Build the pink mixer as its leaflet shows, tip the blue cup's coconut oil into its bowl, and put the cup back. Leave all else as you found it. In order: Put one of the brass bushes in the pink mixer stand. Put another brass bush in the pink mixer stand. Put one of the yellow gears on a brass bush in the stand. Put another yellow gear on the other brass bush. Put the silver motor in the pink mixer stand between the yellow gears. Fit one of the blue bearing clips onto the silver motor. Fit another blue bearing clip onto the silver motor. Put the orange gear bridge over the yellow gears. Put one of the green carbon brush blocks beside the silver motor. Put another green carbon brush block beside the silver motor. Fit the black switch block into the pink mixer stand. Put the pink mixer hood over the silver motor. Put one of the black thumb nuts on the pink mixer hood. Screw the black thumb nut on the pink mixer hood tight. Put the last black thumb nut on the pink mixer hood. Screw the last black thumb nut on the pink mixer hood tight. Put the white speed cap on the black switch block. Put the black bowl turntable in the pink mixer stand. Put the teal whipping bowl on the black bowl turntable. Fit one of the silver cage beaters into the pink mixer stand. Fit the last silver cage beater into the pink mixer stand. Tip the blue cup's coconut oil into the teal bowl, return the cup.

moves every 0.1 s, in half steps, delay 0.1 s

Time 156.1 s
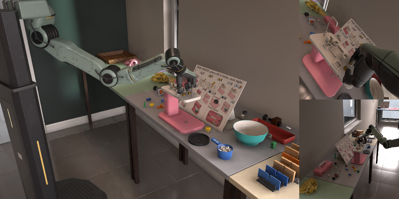C523 R544635595504600500565497576014t522534629i523582630m508553593r487548582e447605588

R503500500m500500503
R503486500i500498500m500501500r499501501
R500470500i500498500
R494462501i500497500m500501496r499501499
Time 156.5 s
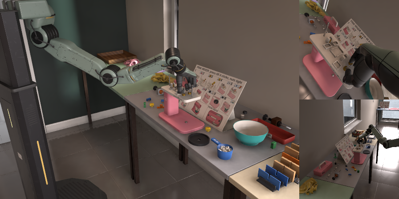C523 R544633596503600500565497576014t522534629i523581631m508553595r486548586e447604588

R483466499i500498499m500500496r500500497
R464478500r501499496
R452490500m500499498r501499496
R453494501m500499498
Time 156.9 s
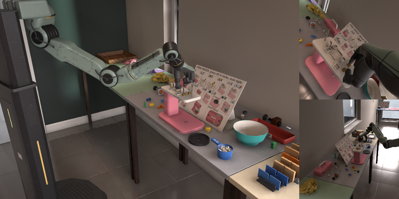C523 R538627595504600500565497576013t522534629i523578630m508554591r486548582e444609588

R462492500r500500498
R479494501
R493500502
hold
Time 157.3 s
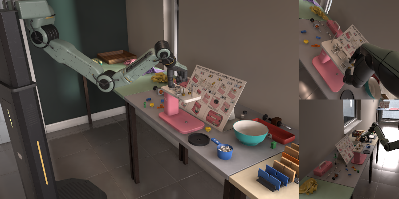C523 R532626595504600500565497576012t522534629i523578630m508553590r487548580e442612588

hold
R500498500i500501501
Rt501497505i499505507
Rt500484515i497519517
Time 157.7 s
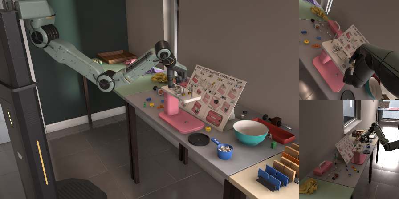C523 R532626595503600500565498576014t522534630i523580633m508553590r487548580e442612588

Rt499468520i496535518
Rt500463514i498535510
Rt499470503i500525500
Rt498484498
